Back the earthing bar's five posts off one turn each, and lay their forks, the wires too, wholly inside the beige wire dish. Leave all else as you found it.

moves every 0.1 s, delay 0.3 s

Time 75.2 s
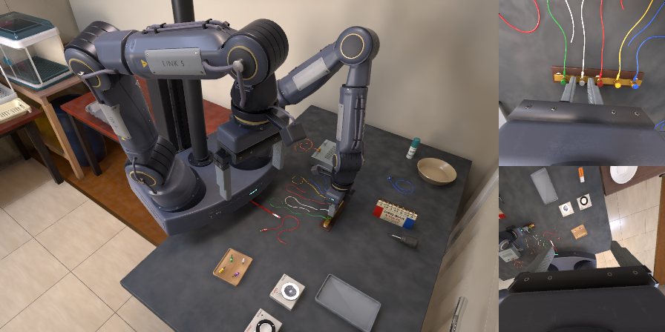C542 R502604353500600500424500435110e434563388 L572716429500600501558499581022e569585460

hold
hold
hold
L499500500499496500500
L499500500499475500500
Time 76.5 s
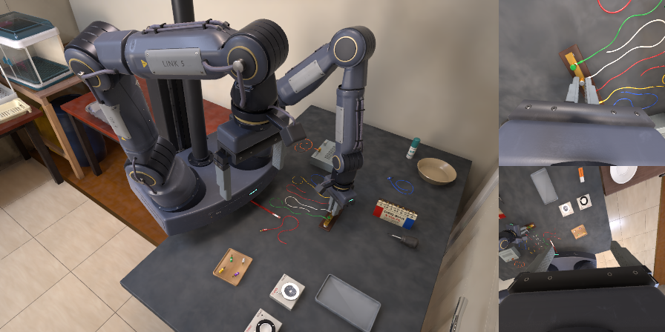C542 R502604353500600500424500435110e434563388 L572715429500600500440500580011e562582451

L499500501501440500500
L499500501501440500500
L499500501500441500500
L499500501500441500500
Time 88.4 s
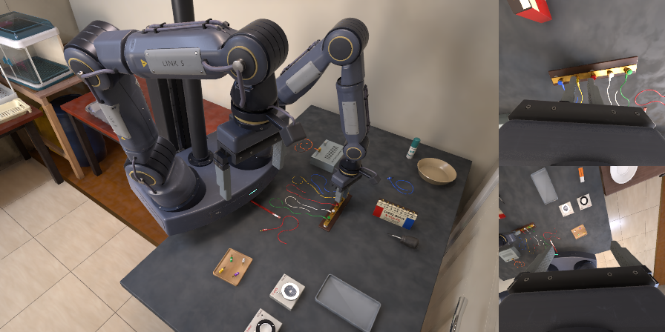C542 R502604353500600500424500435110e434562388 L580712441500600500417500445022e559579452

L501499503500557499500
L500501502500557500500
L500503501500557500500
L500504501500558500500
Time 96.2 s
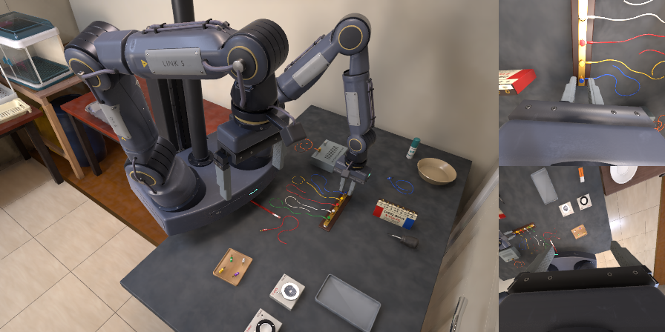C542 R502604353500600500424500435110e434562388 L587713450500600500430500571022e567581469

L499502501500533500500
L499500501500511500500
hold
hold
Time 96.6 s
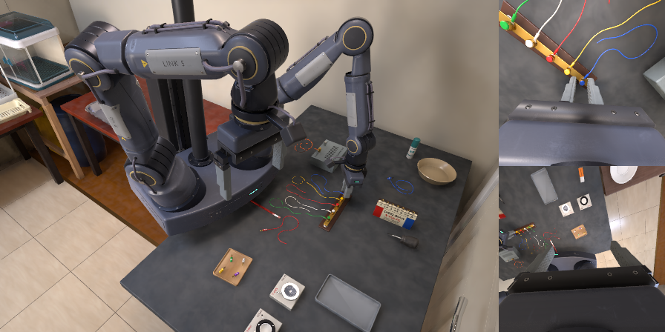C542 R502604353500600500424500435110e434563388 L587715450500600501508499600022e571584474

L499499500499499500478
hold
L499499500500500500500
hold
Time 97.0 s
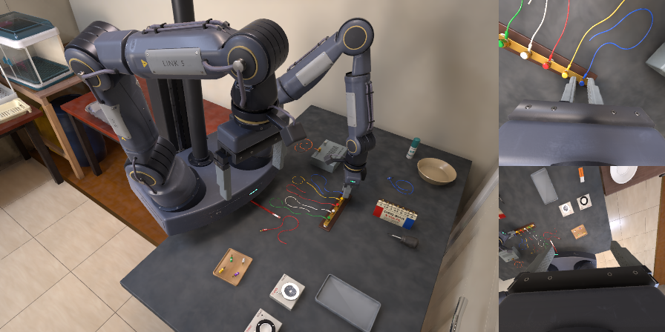C542 R502604353500600500424500435110e434563388 L587716450500600500518500598022e571584475

hold
hold
hold
hold
hold
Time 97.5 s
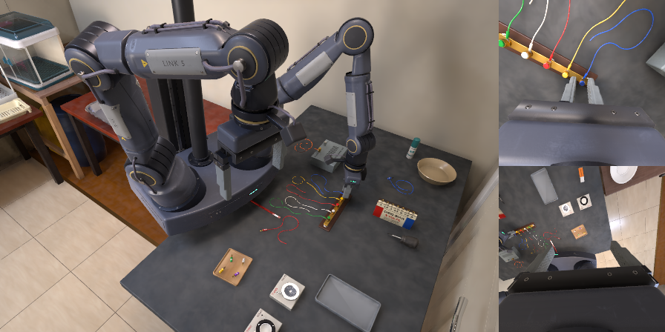C542 R502604353500600500424500435110e434563388 L587716450500600500518500598022e571584476

hold
L499500500500496500500
L499500500500475500500
L499500500500453500500
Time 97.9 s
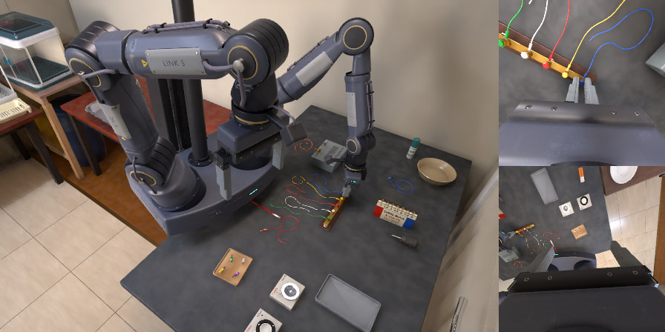C542 R502604353500600500424500435110e434563388 L587716450500600500518500598010e571584476

L499500500500443500500
L499500501500441500500
L499500501500441500500
L499500501500441500500
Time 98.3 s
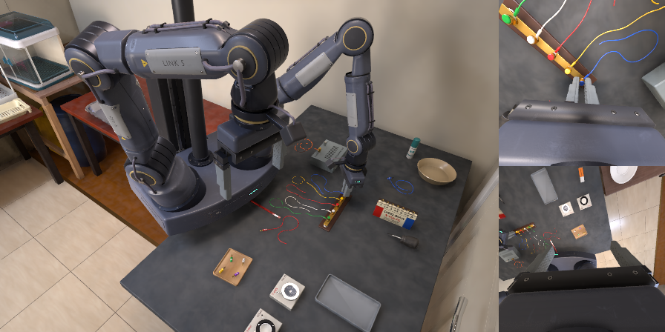C542 R502604353500600500424500435110e434563388 L587716450500600500471500596010e570583471

L499500501500442500500e493498479
L499500501500441500500
L499500501500441500500
L498500501500442500500
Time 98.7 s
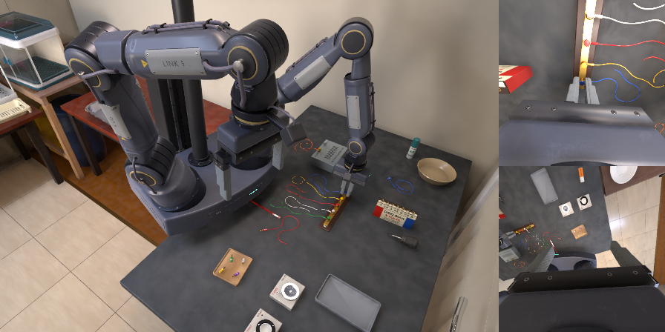C542 R502604353500600500424500435110e434563388 L587716450500600500411500546010e568582466

L498500501500441500500
L498500501500441500500
L498500501500442500500
L498500501500441501500
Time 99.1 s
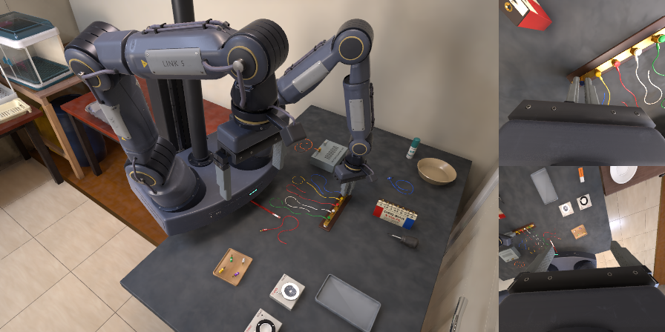C542 R502604353500600500424500435110e434563388 L587716450500600499409500460010e565582458

L498500501500441501500
L498500501500441501500
L498500501500440500500
L498500500500440500500
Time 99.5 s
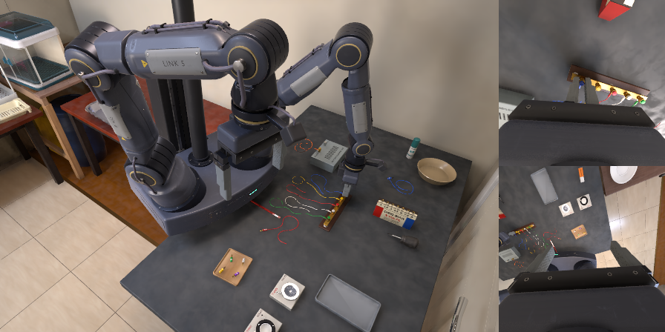C542 R502604353500600500424500435110e434563388 L587716450501600500475500403010e562582451

L498500500500440500500e490508473
L498500500500442500500
L498500500500442500500
L498500500499440500500
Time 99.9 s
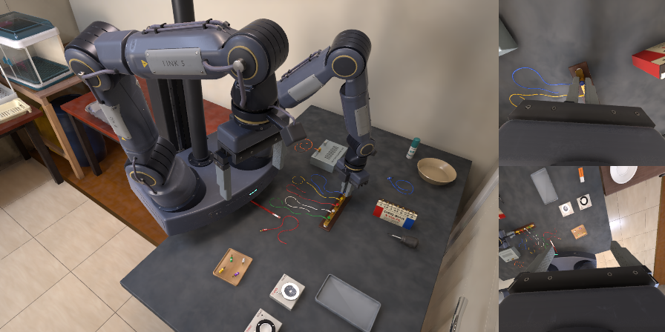C542 R502604353500600500424500435110e434563388 L587715450500600500561500421010e559584442

L498500500499441500500
L498500500500441500500e488515474
L498500500500441500500
L499500500500440500500
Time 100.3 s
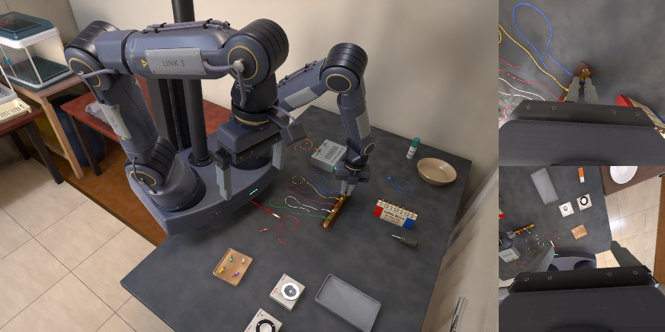C542 R502604353500600500424500435110e434562388 L587715450500600500600500498010e554588431

L499500500500442500500e490516479
L499500500500446500512
L499500500500465500500
L499500500500488500500
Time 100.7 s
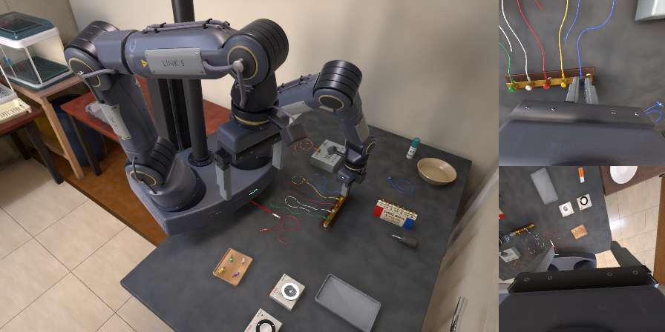C542 R502604353500600500424500435110e434562388 L587715450500600500563500577010e550594421

hold
L499498501500504500500
L499494501500523500500
L499491501500542500500e499487511
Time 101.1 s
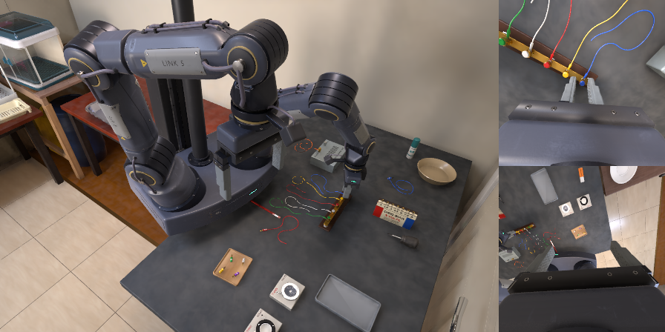C542 R502604353500600500424500435110e434562388 L587716450500600500516500599022e548598417

L499492501500551500500e501485514
L499495502500553500500e504485516
L498497502500552500500e507486518
L498499502500552500500
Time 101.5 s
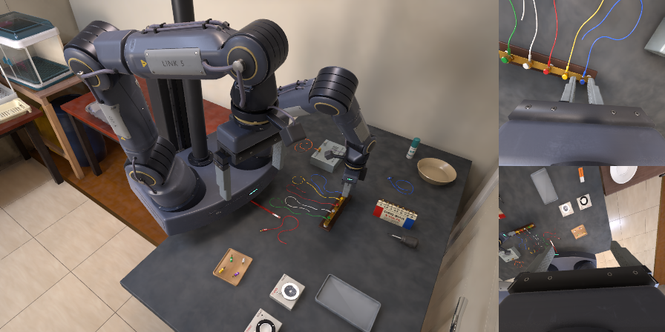C542 R502604353500600500424500435110e434562388 L587714450500600500546500589022e548594419

L497499502500553500500
L496499503500553500500
L496499503500552500500
L497500503500553500500
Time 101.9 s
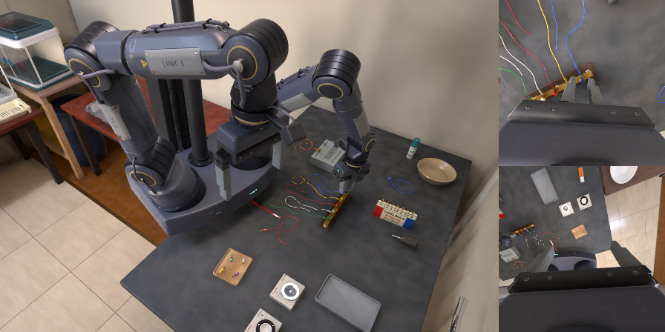C542 R502604353500600500424500435110e434562388 L586712450500600500596500528022e550588428

L497500502500552500500
L496499502500553500500
L496499502500552500500
L496499503500553500500
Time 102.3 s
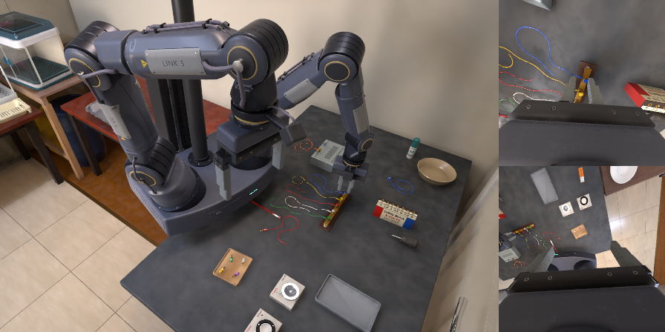C542 R502604353500600500424500435110e434562388 L585712451500600500587500451022e554583438

L497499503500552500500
L498500502500551500500
L498501501500553500500
L498503501500549500500
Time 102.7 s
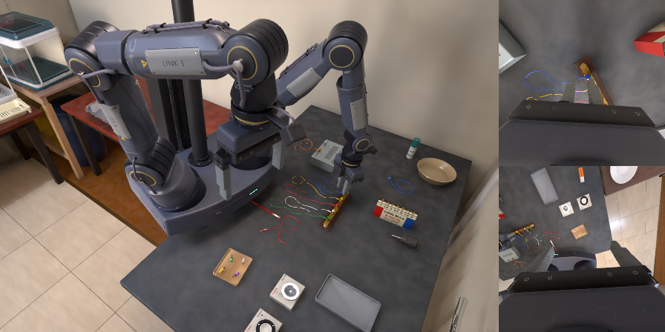C542 R502604353500600500424500435110e434562388 L584712452500600500525500403022e558580448

L499508501500529500500
L499513501500511500500
L499511500
L499505500
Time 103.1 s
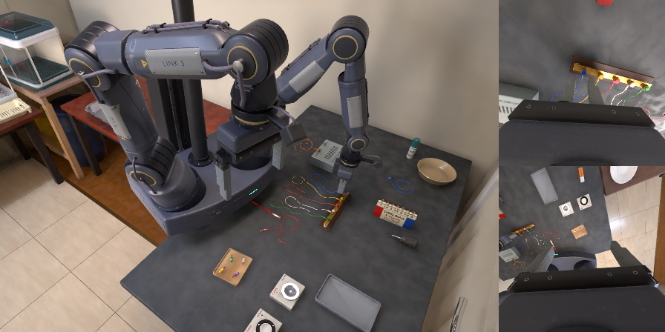C542 R502604353500600500424500435110e434562388 L583713453500600500451500413022e561579456

L499501500
L499500501
hold
hold
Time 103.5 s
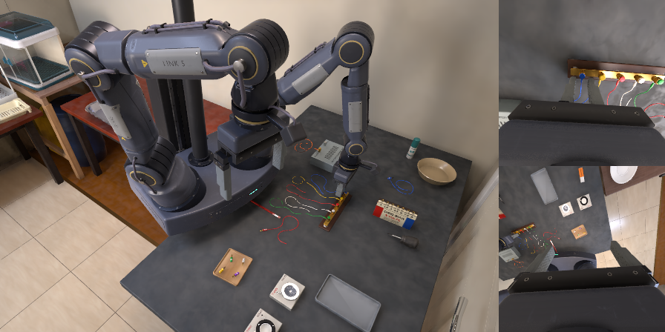C542 R502604353500600500424500435110e434562388 L583717453500600500442500418022e565582456

L499499500500499500478
hold
hold
hold
hold
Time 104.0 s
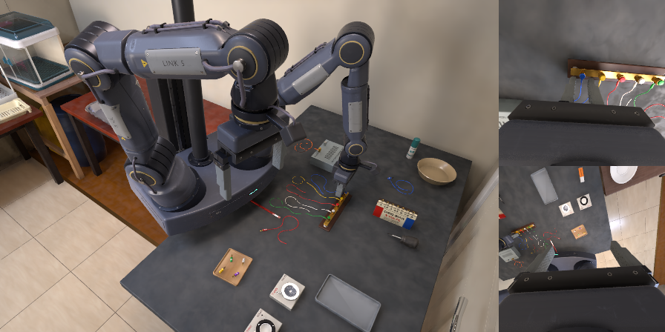C542 R502604353500600500424500435110e434562388 L583718453500600500443500418022e565583456

hold
L499500501
L495500503
L492499506
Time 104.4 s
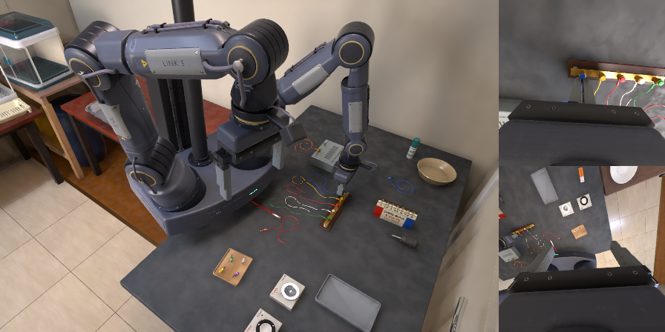C542 R502604353500600500424500435110e434562388 L583718453500600500443500418003e565583455

L490493508
L491485507
L493472505
L494460504e461471508
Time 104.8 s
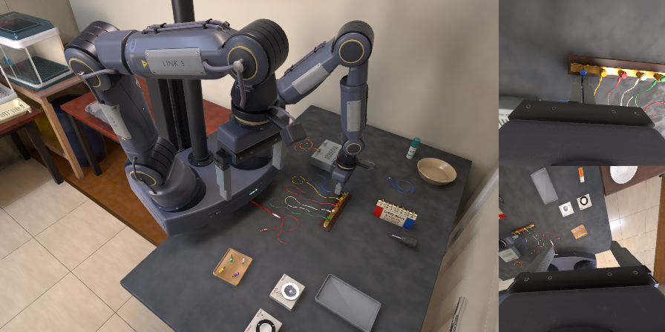C542 R502604353500600500424500435110e434562388 L580717455500600500443500418002e564581457

L495452502e453469514
L497447501
L497447502
L497447502e464485560
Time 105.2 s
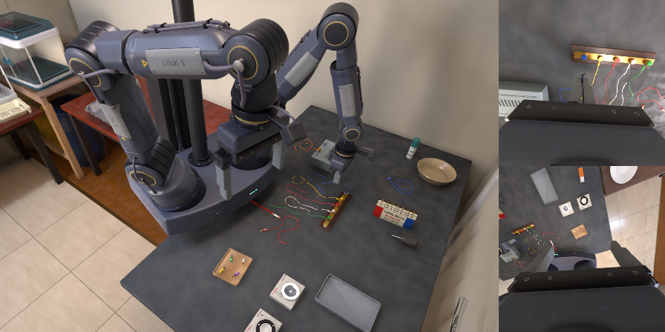C542 R502604353500600500424500435110e434562388 L578703456500600500443500418002e554573461

L496448501e480498586
L497452503
L500450503
L500448503501500500500
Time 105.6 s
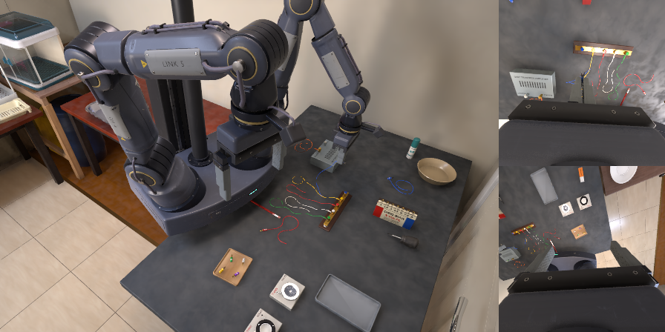C542 R502604353500600500424500435110e434563388 L576678456500600499443499418002e533563490

L503450504
L507455504
L513461504500499499500
L519467506500498498500
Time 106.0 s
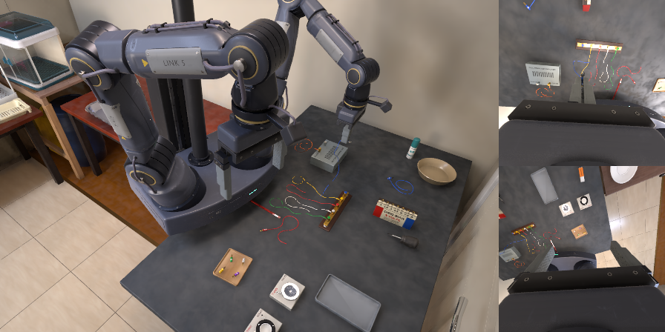C542 R502604353500600500424500435110e434562388 L577659457500600500443500418002e533571514

L526474507500496496500e501499498
L533480508499494494500
L540487509498493493500
L546492510498493492500
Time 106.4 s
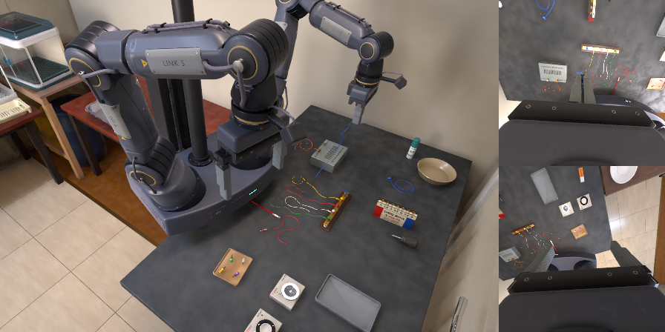C542 R502604353500600500424500435110e434562388 L584643460502600499445501417002e533573519

L549497510498493492500
L552500511498493492500
L552499512498493492500
L550497512499493491500
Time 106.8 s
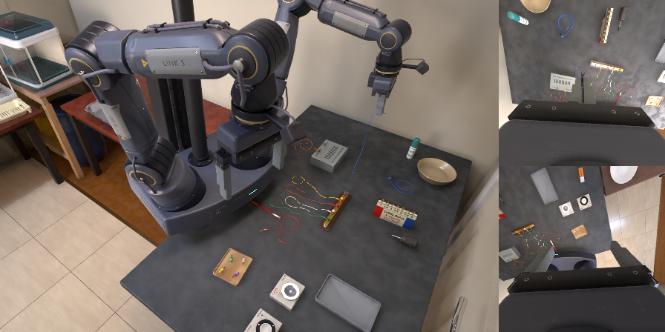C542 R502604353500600500424500435110e434562388 L602638464512599498454503412002e533570513

L552498512499492491500
L554500513498493492500
L554501513498493492500
L554501513498493491500
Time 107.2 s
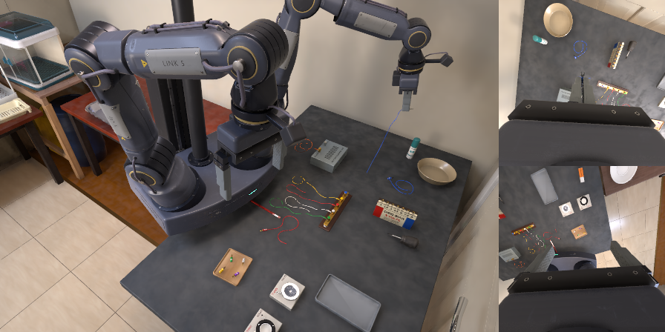C542 R502604353500600500424500435110e434562388 L625638469523597498464506407002e534563484

L553500512498493491500
L553500513498493492500
L550500512498493492500
L548500511498493492500
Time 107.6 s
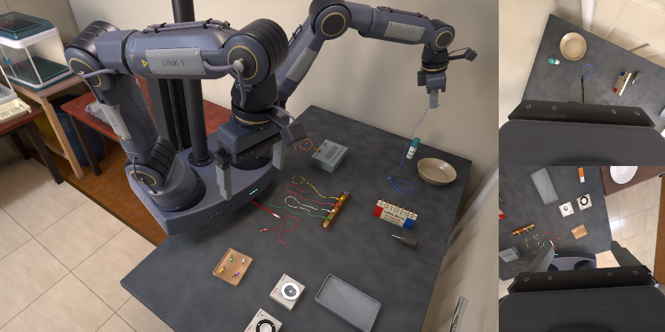C542 R502604353500600500424500435110e434562388 L649639475534594498475507403002e549569468

L542499510498494493500
L536500509498495494500
L529499507498496495500
L522499505499497496500
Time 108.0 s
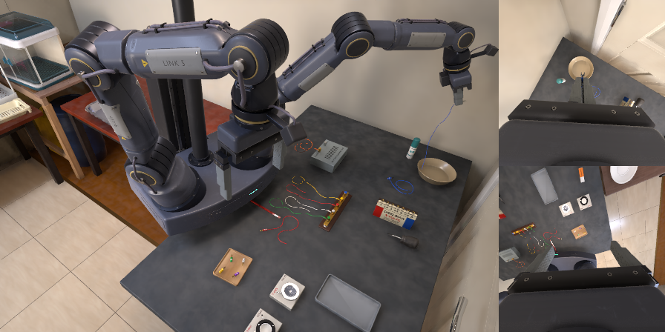C542 R502604353500600500424500435110e434562388 L670639480544590501486507401002e566580465

L515499504499497497500
L510499503
L505499502
L500499501500500499500
